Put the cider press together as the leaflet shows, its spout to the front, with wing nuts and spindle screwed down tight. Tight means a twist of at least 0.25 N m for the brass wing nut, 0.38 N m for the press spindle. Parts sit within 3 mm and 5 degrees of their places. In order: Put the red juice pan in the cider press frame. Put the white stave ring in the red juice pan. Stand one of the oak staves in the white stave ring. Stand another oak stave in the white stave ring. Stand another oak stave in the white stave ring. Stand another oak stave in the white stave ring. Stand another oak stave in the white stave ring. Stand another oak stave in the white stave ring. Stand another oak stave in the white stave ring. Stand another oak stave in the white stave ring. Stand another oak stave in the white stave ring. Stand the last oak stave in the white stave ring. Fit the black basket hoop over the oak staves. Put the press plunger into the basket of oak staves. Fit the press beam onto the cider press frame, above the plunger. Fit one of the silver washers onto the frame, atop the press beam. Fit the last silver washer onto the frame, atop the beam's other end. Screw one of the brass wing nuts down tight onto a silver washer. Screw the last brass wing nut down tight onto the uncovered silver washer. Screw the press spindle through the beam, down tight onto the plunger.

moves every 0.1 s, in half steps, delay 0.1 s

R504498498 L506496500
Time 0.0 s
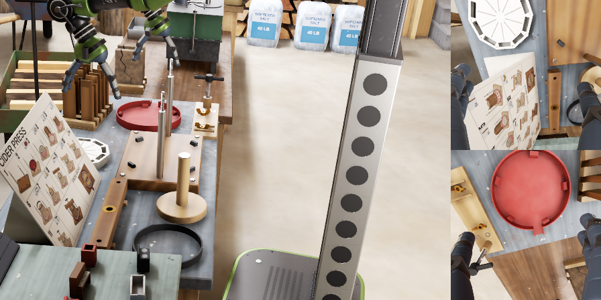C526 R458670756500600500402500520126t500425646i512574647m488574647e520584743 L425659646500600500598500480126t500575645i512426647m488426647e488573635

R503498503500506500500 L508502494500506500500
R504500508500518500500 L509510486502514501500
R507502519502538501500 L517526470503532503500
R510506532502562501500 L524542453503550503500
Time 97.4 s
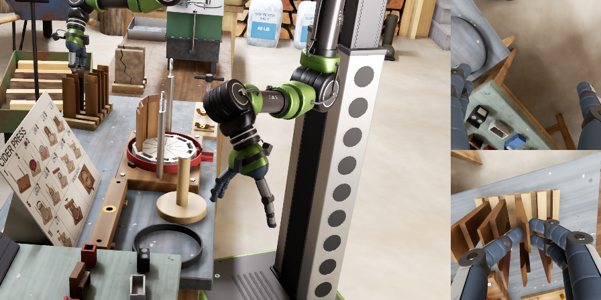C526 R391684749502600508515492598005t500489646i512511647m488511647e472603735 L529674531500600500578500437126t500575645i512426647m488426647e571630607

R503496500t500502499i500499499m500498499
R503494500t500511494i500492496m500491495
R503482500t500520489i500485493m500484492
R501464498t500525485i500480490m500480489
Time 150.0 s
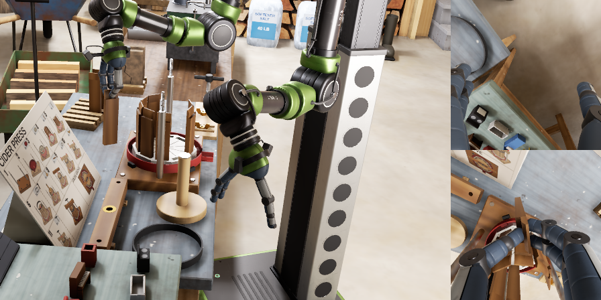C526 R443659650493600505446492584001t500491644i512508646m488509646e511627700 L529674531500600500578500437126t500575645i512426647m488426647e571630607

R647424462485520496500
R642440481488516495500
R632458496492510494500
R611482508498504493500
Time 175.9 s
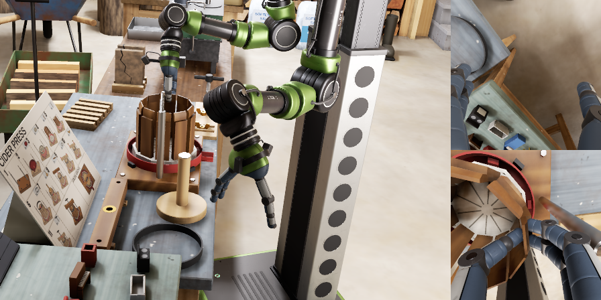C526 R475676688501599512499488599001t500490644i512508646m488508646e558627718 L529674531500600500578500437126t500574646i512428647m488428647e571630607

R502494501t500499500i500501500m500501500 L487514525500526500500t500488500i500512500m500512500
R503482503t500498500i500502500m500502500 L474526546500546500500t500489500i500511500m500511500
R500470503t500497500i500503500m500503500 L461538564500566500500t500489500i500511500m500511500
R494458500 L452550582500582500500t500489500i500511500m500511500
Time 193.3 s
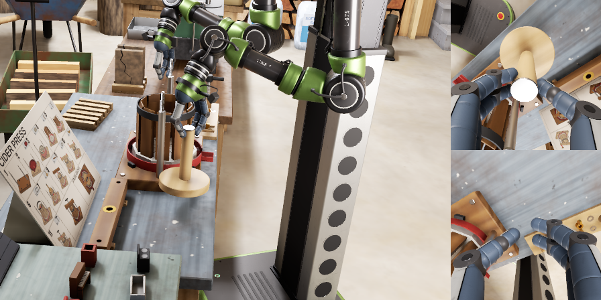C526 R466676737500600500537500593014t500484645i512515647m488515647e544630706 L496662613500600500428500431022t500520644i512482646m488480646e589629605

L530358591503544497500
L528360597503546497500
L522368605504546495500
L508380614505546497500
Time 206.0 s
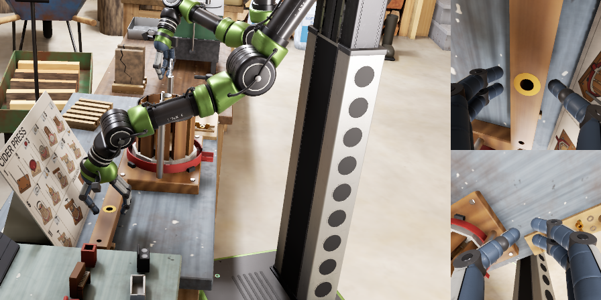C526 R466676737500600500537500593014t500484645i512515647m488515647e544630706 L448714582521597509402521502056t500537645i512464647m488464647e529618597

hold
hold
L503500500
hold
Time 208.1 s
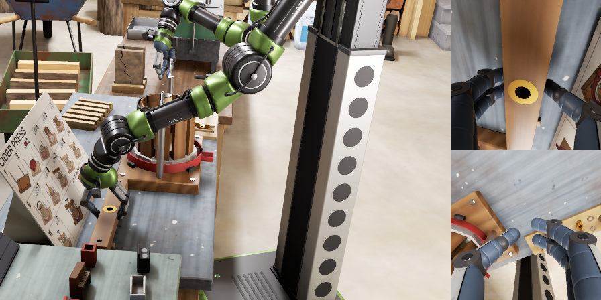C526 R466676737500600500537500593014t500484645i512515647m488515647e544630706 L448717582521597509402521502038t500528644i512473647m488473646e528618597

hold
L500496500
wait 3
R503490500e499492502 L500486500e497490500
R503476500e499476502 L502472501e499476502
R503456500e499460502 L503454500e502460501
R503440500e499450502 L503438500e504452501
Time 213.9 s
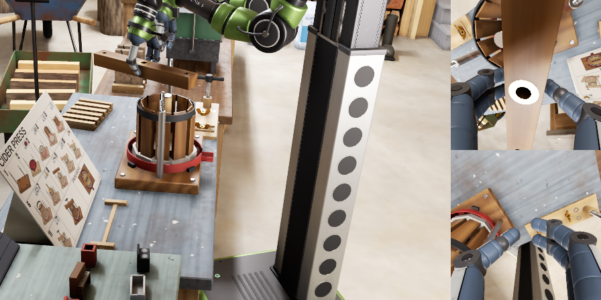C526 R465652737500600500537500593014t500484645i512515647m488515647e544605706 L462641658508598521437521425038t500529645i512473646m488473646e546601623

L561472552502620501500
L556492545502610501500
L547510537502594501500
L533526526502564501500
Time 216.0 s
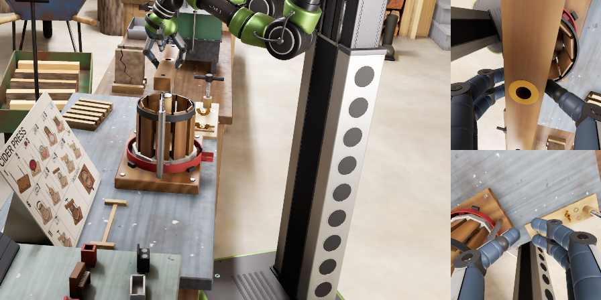C526 R465652737500600500537500593014t500484645i512515647m488515647e544605706 L475644669520598508402520502038t500529645i512473646m488473646e553603621

L503504497
L503506497
L503508497
L504508498
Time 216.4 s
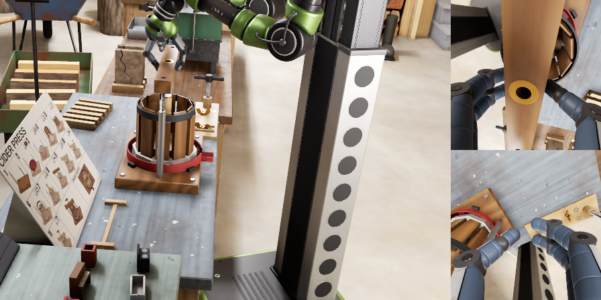C526 R465652737500600500537500593014t500484645i512515647m488515647e544605706 L475645669519598510402519501038t500529645i512473646m488473646e555604620

L503508500
L503508500
L503506500
hold
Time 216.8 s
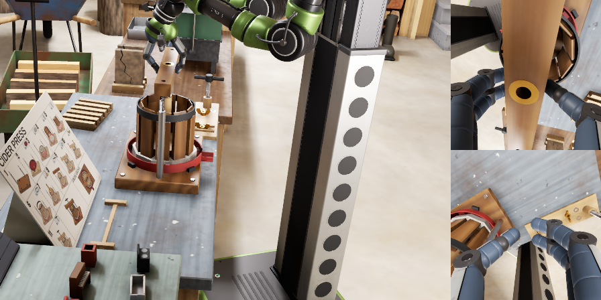C526 R465652737500600500537500593014t500484645i512515647m488515647e544605706 L475647669519598510402519501038t500529645i512473646m488473646e555604620

L503500497
hold
hold
hold
L503500500
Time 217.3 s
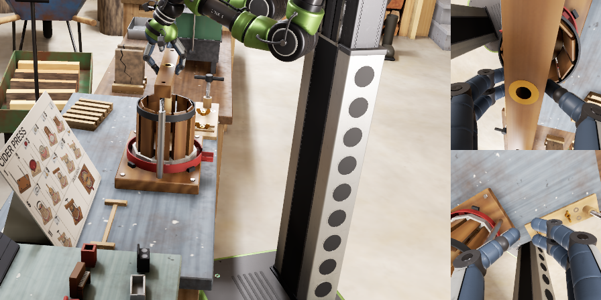C526 R465652737500600500537500593014t500484645i512515647m488515647e544605706 L475648669519598510402519501038t500529645i512473646m488473646e555604620

L503506500
L503516500
L504524498
L504532498
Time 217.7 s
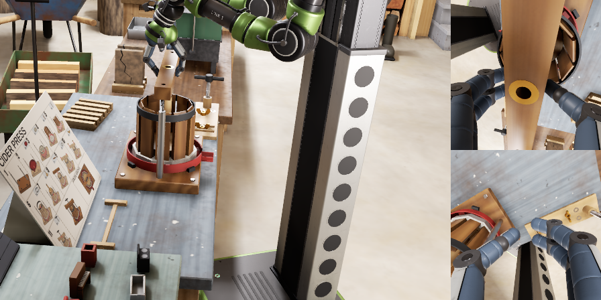C526 R465652737500600500537500593014t500484645i512515647m488515647e544605706 L475650669519598510402519501038t500529645i512473646m488473646e555604620

L503534500502500501500
L501532498
L501528498
L501524498
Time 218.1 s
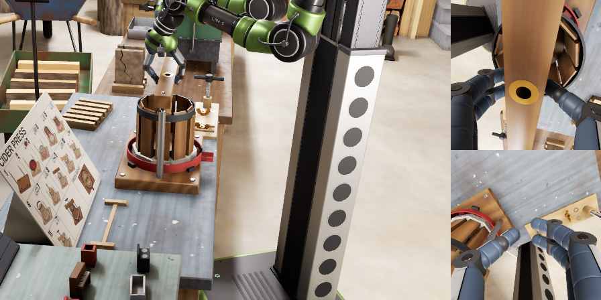C526 R465652737500600500537500593014t500484645i512515647m488515647e544605706 L475655669519598510402518501038t500529645i512473646m488473646e556604619

L503520500
L503514500
L504510498
hold
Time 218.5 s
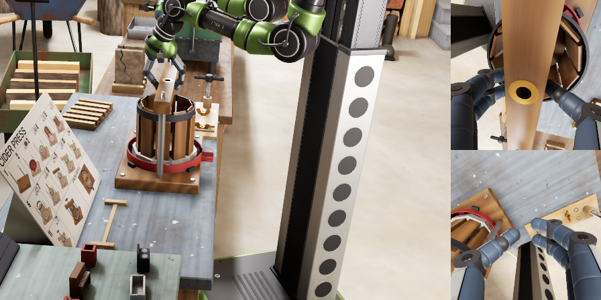C526 R465652737500600500537500593014t500484645i512515647m488515647e544605706 L475659669519598510402518501038t500529645i512473646m488473646e556604619

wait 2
Rt500497501i500503501m500503501
Rt500483505i500517504m500517504
Rt500465505i500537504m500537504
Rt500453501i500546501m500550500
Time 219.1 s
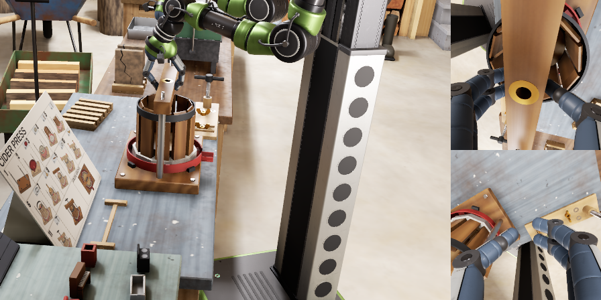C526 R465652737500600500537500593032t500474649i512524650m488524650e544605706 L475660669518598510402518501038t500529645i512474646m488473646e556604619

Rt500457496i500543496m500540497
Rm500526495
Rt500488496i500513496
hold
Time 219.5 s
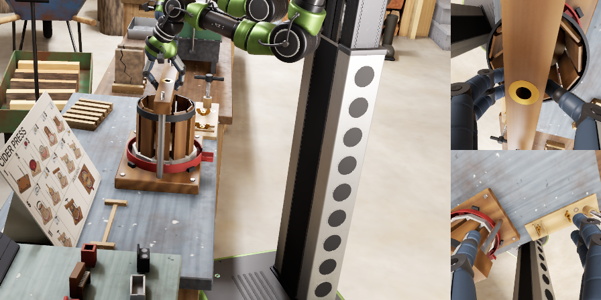C526 R465652737500600500537500593123t500429647i512569648m488568649e544605706 L475660669518598510402518501038t500529645i512474646m488473646e556604619

hold
R506510502503492500500 Lt500485496i500512497m500512497
R510522506504482501500 Lt500499500i500501500m500501500
R517546514510466501500 L503494500t500501500i500499500m500499500
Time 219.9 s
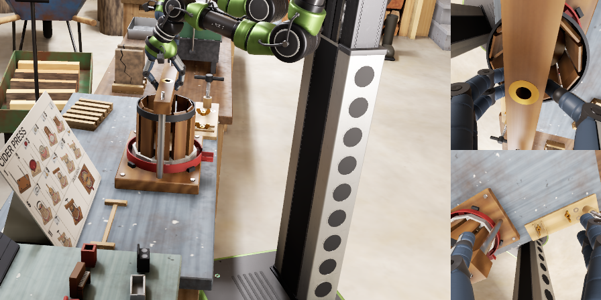C526 R466653737500600501535499594126t500425646i512574647m488573647e544605706 L475659669518598510402518501039t500529645i512473646m488473646e556604619

R524568521513452500500 L501486498t500502500i500497500m500497500
R531590529517436501500 L501468498t500503500i500497500m500496500
R538602535520422504500 L503448497t500507500i500491500m500491500
R543604539520412504500 L506436492500496500500t500509500i500490500m500490500
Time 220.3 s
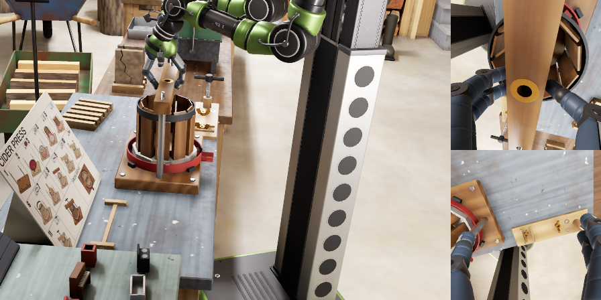C526 R469664741498600508507492599126t500425646i512574647m488573647e543605706 L474657669518598510402518501046t500533645i512470646m488469646e556604619

R548600543519406506500 L513430482499492502500
R548590546513400503500 L526428457499478502500
R550580550509396502500 L544428427499466502500
R550570553504392498500 L560438398497452503500
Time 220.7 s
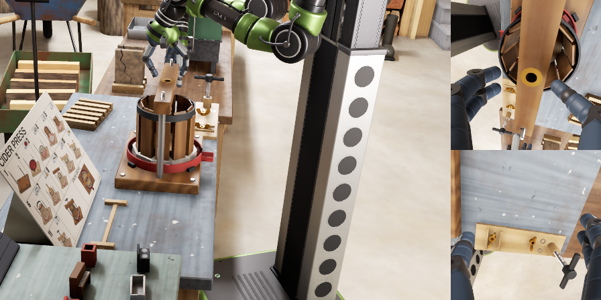C526 R476681749489598514456483588126t500425646i512574647m488573647e542606706 L477645665517598511402517494063t500541645i512461646m488461646e560605617

R551562554500388494500 L569448381496444502500
R549554557499386492500 L574460369496438502500
R550552558501386490500 L577466366494436500500
R549554560502386491500 L577470366494434500500
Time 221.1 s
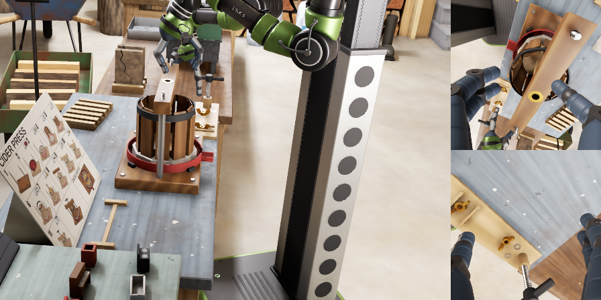C526 R484692758484599505412484545126t500425646i512574647m488573647e538606709 L487637646511598515408516464063t500541645i512461646m488461646e574606609

R548560558504390493500 L577472366493434499500
R543570552504402495500 L578474364493434499500
R535576542504420495500 L578474364493434499500
R524570528504446498500 L578474364491434498500
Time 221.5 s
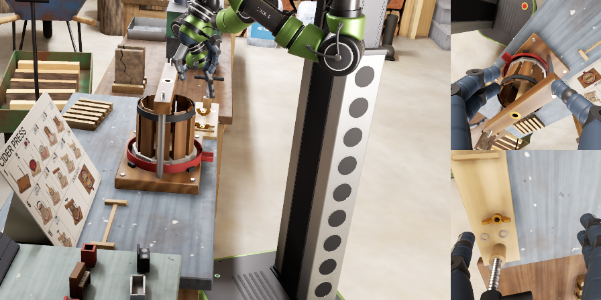C526 R491702767487599497402487487126t500425646i512574647m488573647e535606712 L499632624505599515428514432063t500541645i512461646m488461646e589605606

R511556515503470500500 L577474366493436496500
R504536508 L577474366492436494500
L577474366494436492500
L575474367493436489500
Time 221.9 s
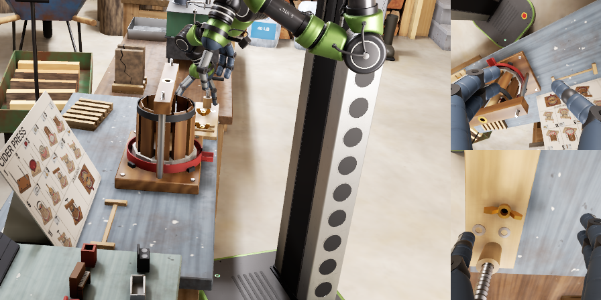C526 R494711769488599495406487469126t500425646i512574647m488573647e532606714 L511628602502599513457513411063t500541645i512461646m488461646e599603610

L577476366495436488500
L577476366494436485500
L578476367499436483500
L583478371501438483500
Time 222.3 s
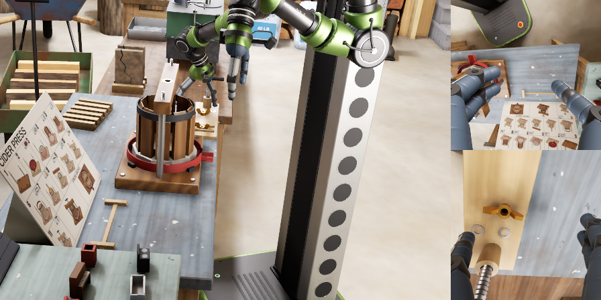C526 R494712770488599496406488469126t500425646i512574647m488573647e532606714 L524624580503599513492513401063t500541645i512461646m488461646e594603619

L587480375503440484500
L601486381505444488500
L614492390504444493500
L629500403504446495500
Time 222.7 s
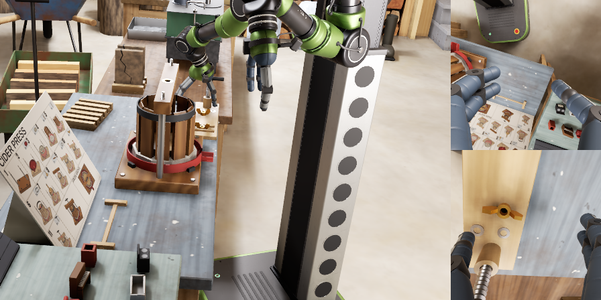C526 R493712770488599496406488469126t500425646i512574647m488573647e532606714 L538621560505598518527516405063t500541645i512461646m488461646e583605620

L642506416503446497500
L652512432500448500500
L657518444497448500500
L661526458494452500500
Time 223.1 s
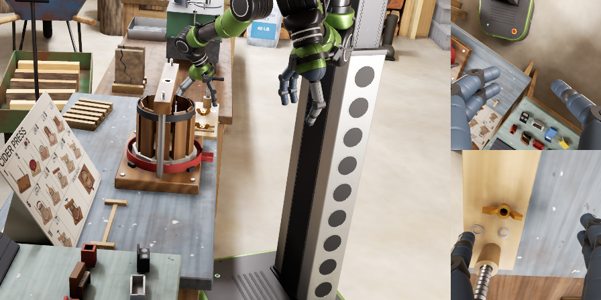C526 R493712770488599496406488469126t500425646i512574647m488573647e532606714 L561622547499598521554518418063t500541645i512461646m488461646e576605621

L664534471493454499500
L662542488487458497500
L658548502484460494500
L642550518479466490500
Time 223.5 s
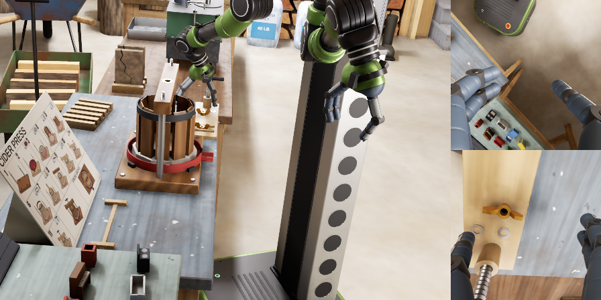C526 R493712770488599496406487469126t500425646i512574647m488573647e532606714 L586627542494599515573515434063t500541645i512461646m488461646e571605624

L621550527476472488500
L590542526479478488500
R500500500 L563532522485484487500
L537518513489492491500
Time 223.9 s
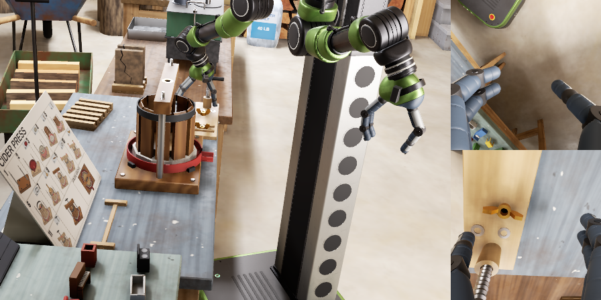C526 R494712770488599496406487469126t500425646i512574647m488573647e532606714 L604634545496600504583506444063t500541645i512461646m488461646e566604630

hold
hold
hold
L501502498
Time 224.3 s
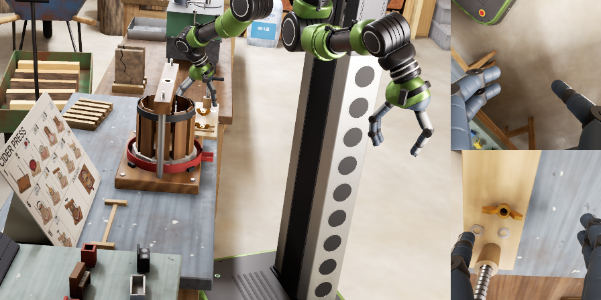C526 R493712770488599496406488469126t500425646i512574647m488573647e532606714 L608636546500600500585500447063t500541645i512461646m488461646e564603633

hold
R500500500
R494504500
R493506499
R494510500
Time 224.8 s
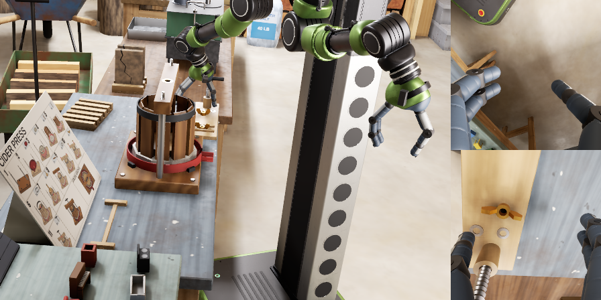C526 R493712770488599496406487469126t500425646i512574647m488573647e532606715 L608636546500600500585500447063t500541645i512461646m488461646e564603633

R498512499
R500512500500498500500
R503512500
R503512500
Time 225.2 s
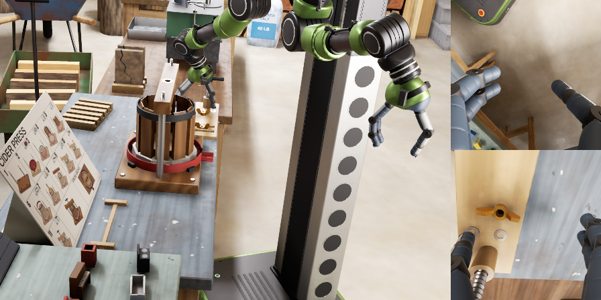C526 R492714770488599496406488469126t500425646i512574647m488573647e531606716 L608636546500600500585500447063t500541645i512461646m488461646e564603633

R500512500
R500510500
R500510500
R501508498
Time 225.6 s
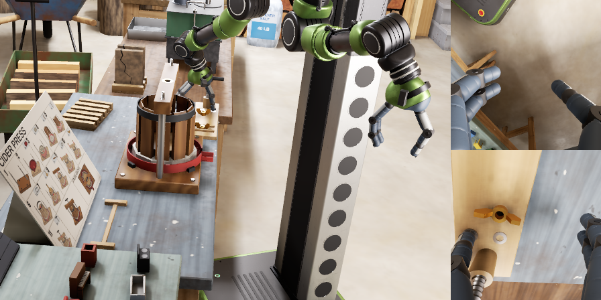C526 R492716770488599496406488469126t500425646i512574647m488573647e529606717 L608636546500600500585500447063t500541645i512461646m488461646e564603633

R501508498
hold
R500498500
hold
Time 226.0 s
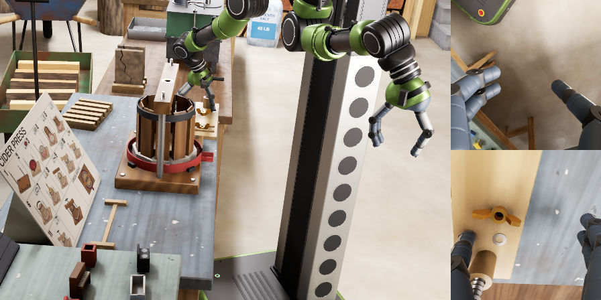C526 R492717770489599496406488469126t500425645i512574647m488573647e529606718 L608636546500600500585500447063t500541645i512461646m488461646e564603633

hold
R503500500
hold
hold
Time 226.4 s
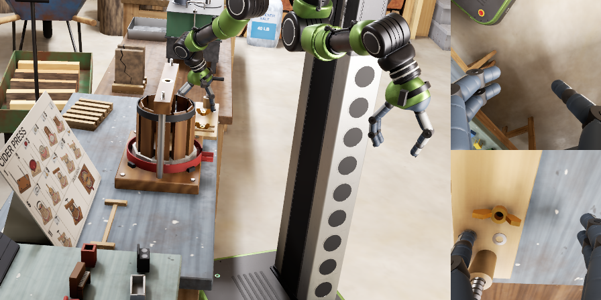C526 R492717770488599496406488469126t500425645i512574647m488573647e529606718 L608636546500600500585500447063t500541645i512461646m488461646e564603633

R504500493
R503502487
R506502481
R507502480
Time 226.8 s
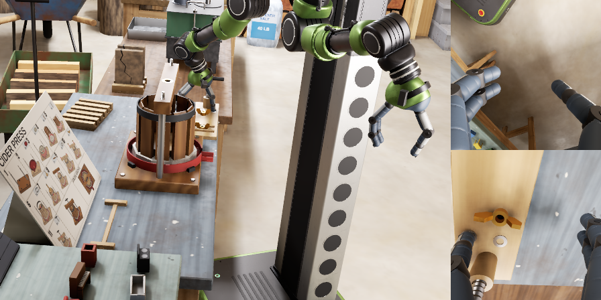C526 R493717768489599496406488469126t500425645i512574647m488573647e530606716 L608636546500600500585500447063t500541645i512461646m488461646e564603633

R507500480
R507500480
R507500480
R508500478
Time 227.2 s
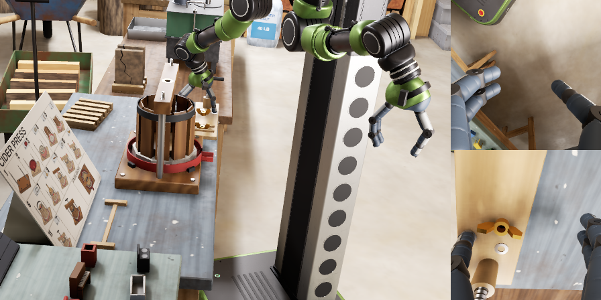C526 R494717765489599496406488469126t500425645i512574647m488573647e532606714 L608636546500600500585500447063t500541645i512461646m488461646e564603633

R505500478
R506500481
R504500485
hold
